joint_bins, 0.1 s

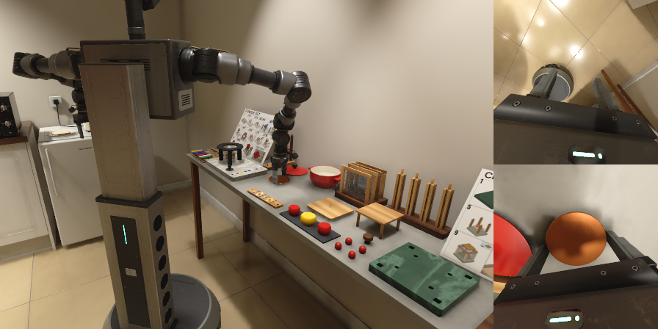R joints 70 59 -120 88 -43 -9 -138, 404 -494 17, 0 -1 -100, -97 24 0, 110. L joints 98 85 -118 110 -71 -6 7, 342 560 192, 0 0 -100, 96 -28 0, 68. Torso joints 877. Base. Camera -1002 -681 587, 91 23 -33, 25 -97 0

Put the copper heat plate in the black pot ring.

128 128 128 128 128 128 128 162 128 128 128 128 128 128 128 159 128 128 128 128
